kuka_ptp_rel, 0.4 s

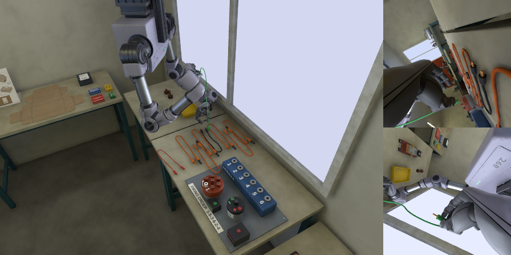R joints 4 9 130 -89 102 55, 291 -36 1321, 47 82 -33, -87 49 0, 6, tips 16 34 125, 21 55 126, 5 55 124, -12 43 56, -28 40 51. L joints -3 9 49 -97 96 -37, 291 79 912, 45 -86 -22, 88 47 -2, 27, tips 14 -26 125, 22 -68 125, 5 -67 125, -11 -40 66, -27 -38 59. Torso joints 758. Base. Camera 581 -1238 1983, -22 74 -64, 97 23 -6

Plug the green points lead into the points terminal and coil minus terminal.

R: GRIP(0.2)
L: PTP_REL {A1 2.45, A2 -4.98, A3 -0.08, A4 -2.74, A5 -2.36, A6 3.18}
L: GRIP(27.2)
